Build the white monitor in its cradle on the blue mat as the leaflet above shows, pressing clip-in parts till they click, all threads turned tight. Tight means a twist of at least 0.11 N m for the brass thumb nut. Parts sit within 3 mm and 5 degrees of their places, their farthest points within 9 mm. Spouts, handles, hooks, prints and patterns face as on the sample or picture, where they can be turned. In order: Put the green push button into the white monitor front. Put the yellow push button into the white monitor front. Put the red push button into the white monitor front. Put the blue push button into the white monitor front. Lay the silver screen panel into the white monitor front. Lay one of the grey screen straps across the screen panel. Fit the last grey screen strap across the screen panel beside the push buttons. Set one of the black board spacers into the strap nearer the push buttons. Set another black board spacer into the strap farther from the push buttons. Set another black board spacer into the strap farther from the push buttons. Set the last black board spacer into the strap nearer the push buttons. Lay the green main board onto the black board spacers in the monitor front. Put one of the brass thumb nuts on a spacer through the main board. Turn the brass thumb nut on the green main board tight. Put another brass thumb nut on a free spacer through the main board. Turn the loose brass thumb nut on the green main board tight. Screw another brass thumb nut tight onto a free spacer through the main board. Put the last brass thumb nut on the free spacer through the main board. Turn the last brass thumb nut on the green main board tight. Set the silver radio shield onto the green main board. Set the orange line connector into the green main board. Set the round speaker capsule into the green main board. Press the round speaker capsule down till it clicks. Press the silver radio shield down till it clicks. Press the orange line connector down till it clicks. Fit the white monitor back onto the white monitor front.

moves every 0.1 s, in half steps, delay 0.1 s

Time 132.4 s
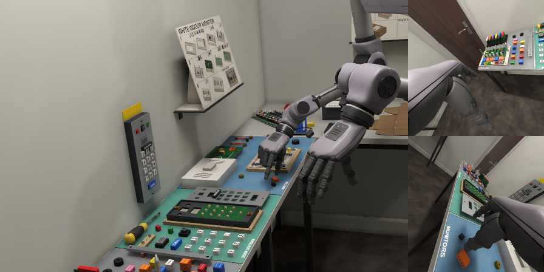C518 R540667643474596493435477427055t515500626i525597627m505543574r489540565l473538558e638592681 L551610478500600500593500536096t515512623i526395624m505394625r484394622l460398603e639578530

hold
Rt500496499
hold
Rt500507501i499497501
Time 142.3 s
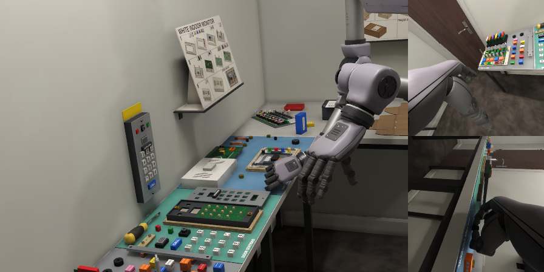C518 R536679640430556545439486422003t515533608i522557609m505545566r488541559l473539554e623593674 L551610478500600500593500536096t515512623i526395624m505394625r484394622l460398603e639578530

Rt500495500i500505500
R500496500t500495500i500507500m500499504r500499504l500499503
R500488500502500500500m500499505r500499505l500499504
R500476500m500500506r500499505l500499504
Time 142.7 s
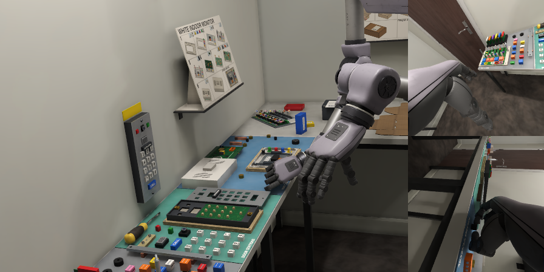C518 R536678640430556545439486422010t515528608i522563609m505544568r489540561l473538555e625593674 L551610478500600500593500536096t515512623i526395624m505394625r484394622l460398603e639578530

R500462500m500500505r500500504l500500503
R500456500500498500500
R500460500
R500470500
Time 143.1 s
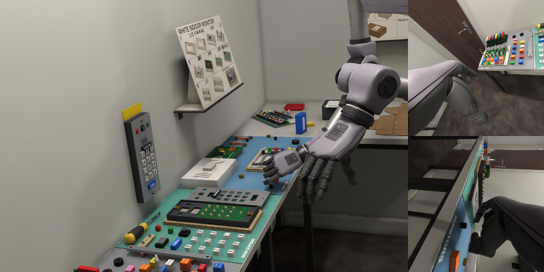C518 R536670640430556545439487422012t515527608i523565609m505544574r489540566l473538559e633592676 L551610478500600500593500536096t515512623i526395624m505394625r484394622l460398603e639578530

R500486500
hold
hold
Rt500500501i500501502
Rt500494508i500509510
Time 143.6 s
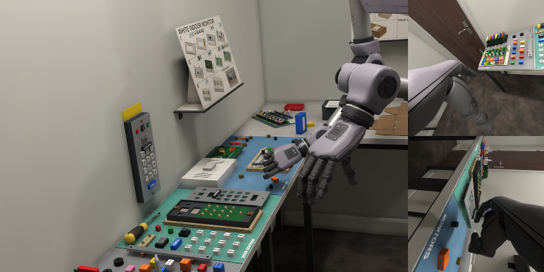C518 R536668640430556545439487422012t515527608i523565610m505544574r489540566l473538559e634592676 L551610478500600500593500536096t515512623i526395624m505394625r484394622l460398603e639578530

Rt500480515i502524516
Rt500469514i503533512
Rt500469506i502527504
Rt501480500i502514499
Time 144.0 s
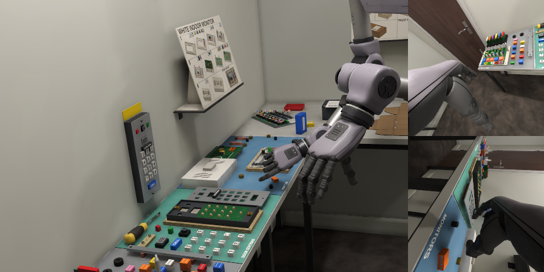C518 R536668640430556545439487422052t515502624i525596626m505544574r489540566l473538559e634592676 L551610478500600500593500536096t515512623i526395624m505394625r484394622l460398603e639578530

Ri501505499
Rt500496499
hold
R495496507500504500500t500508501i500494501
R488490518502510500500t500512501i499490501
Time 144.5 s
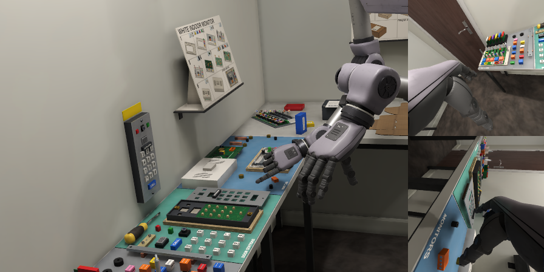C518 R536668641430556545439487422071t515488623i526604625m505544574r489540566l473538559e634592676 L551610478500600500593500536096t515512623i526395624m505394625r484394622l460398603e639578530

R476480533504516500500t500514501i499489500
R464472551504522500500t500511500i499490500
R458466567504526498500t500511500i499490500
R457466578505528493500t500511500i499490500
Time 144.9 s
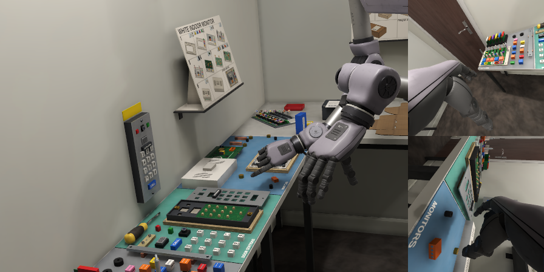C518 R530663650437555555429489430048t515504624i524590626m505544574r489540566l473538559e633592676 L551610478500600500593500536096t515512623i526395624m505394625r484394622l460398603e639578530

R464472583505530489500t500511500i499489500
R472482582504530485500t500511500i499489500
R483494577502528480500t500509500i499489500
R492504567499524474500t500507500i499489500
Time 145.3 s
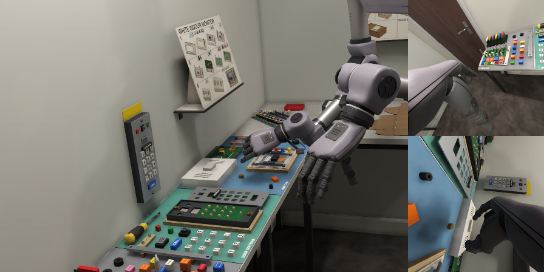C518 R523658667455558567416497446027t515518624i523576626m505544574r489540566l473538559e629593677 L551610478500600500593500536096t515512623i526395624m505394625r484394622l460398603e639578530

R500514554496520470500t500507500i500494500
R507520541494514468500t500507500i500494500
R513524527492508469500t500503500
R516524514488502469500t500503500
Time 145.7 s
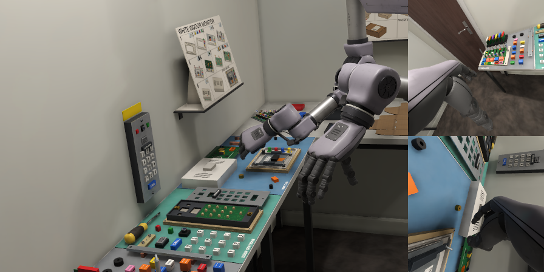C518 R524662678477568570411514457014t515526624i522567626m505544574r489540566l473538559e626593677 L551610478500600500593500536096t515512623i526395624m505394625r484394622l460398603e639578530

R516524500484498468500t500503499i500495499
R517522490482494468500t500501500i500499500
R518518480481490472500t500501500
R519516474479486474500i500502500
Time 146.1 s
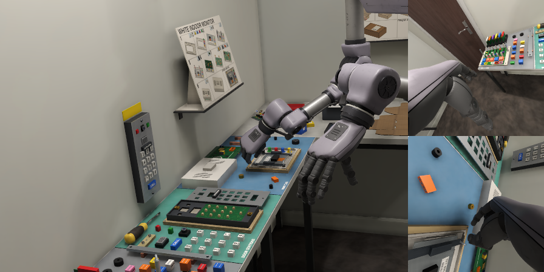C518 R528667678492579561417529452010t515528624i522563625m505544574r489540566l473538559e624593678 L551610478500600500593500536096t515512623i526395624m505394625r484394622l460398603e639578530

R516510468479484476500
R514504462477482479500
R513500456476480481500
R515500454474478483500
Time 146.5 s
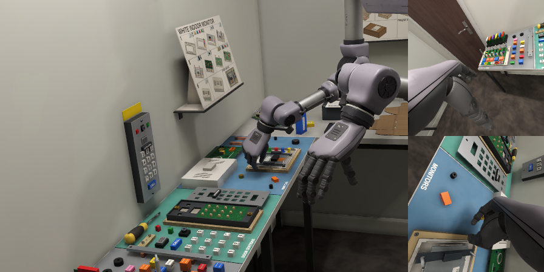C518 R532669670499588547430533437011t515528624i522565625m505544574r489540566l473538559e622593678 L551610478500600500593500536096t515512623i526395624m505394625r484394622l460398603e639578530

R512498450474478487500
R512498448473478489500
R510498446473476493500
R510498446473476495500
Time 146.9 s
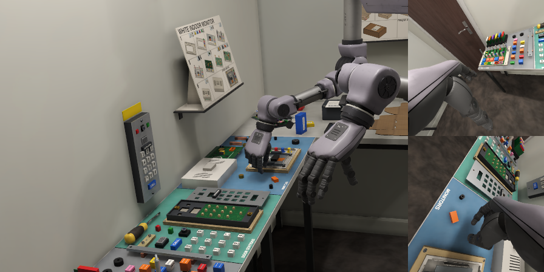C518 R535669658501595530445526421011t515528624i522565625m505544574r489540566l473538559e621593679 L551610478500600500593500536096t515512623i526395624m505394625r484394622l460398603e639578530

R507498443471476497500
R507500445473478497500
R506502449476478499500
R505504457478482499500
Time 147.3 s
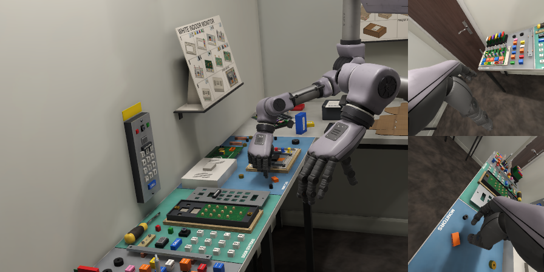C518 R537669646500599512460511409011t515528624i522565625m505544574r489540566l473538559e618593678 L551610478500600500593500536096t515512623i526395624m505394625r484394622l460398603e639578530

R502508470482486498500
R502516482490492499500
R501518490494496501500
R503512496
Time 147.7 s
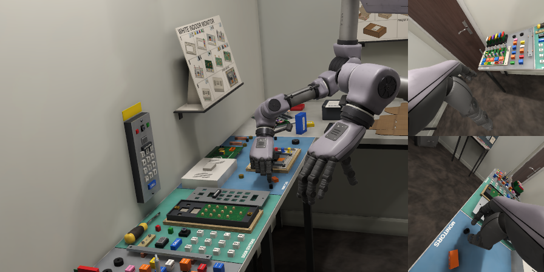C518 R537672639500600501469501405011t515528624i522565625m505544574r489540566l473538559e615593678 L551610478500600500593500536096t515512623i526395624m505394625r484394622l460398603e639578530

R500504500
hold
hold
hold
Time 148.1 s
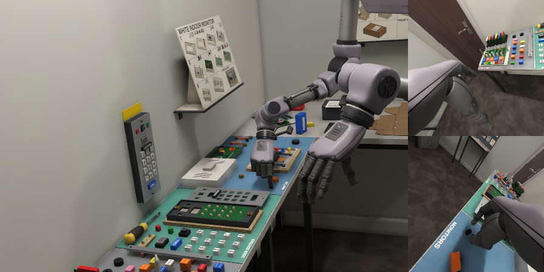C518 R537673639500600500469500405011t515528624i522565625m505544574r489540566l473538559e615593678 L551610478500600500593500536096t515512623i526395624m505394625r484394622l460398603e639578530

R500508500
R502518502
R502520500
R502518500
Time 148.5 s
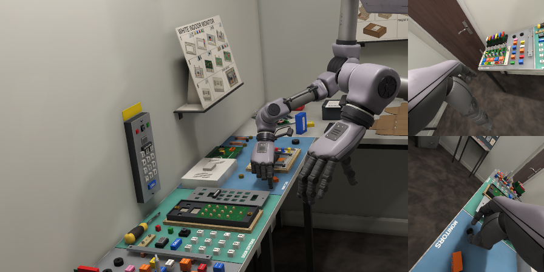C518 R538675639499600500469500405011t515528624i522565625m505544574r489540566l473538559e614593678 L551610478500600500593500536096t515512623i526395624m505394625r484394622l460398603e639578530

R500510500
hold
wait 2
Rt500503500i500497500
Rt500505500i500496500
